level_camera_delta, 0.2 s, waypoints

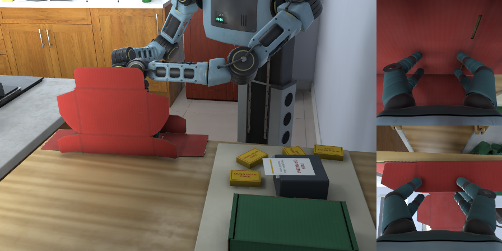R -271 547 1242, -13 60 -79, 99 0 -16, 64, tips 19 -40 131, 19 40 131, -19 40 131, -19 -40 131. L -168 594 1117, -4 98 -20, 99 0 -16, 63, tips 19 40 131, 19 -39 131, -19 -40 131, -19 40 131. Base. Camera 616, -2 44 90, 100 3 0

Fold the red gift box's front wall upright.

R495500468503500500499t500500500i500500500m500500500r500500500 L500510500499500500503t500498501i500495500m500500500r500500500 B500500500
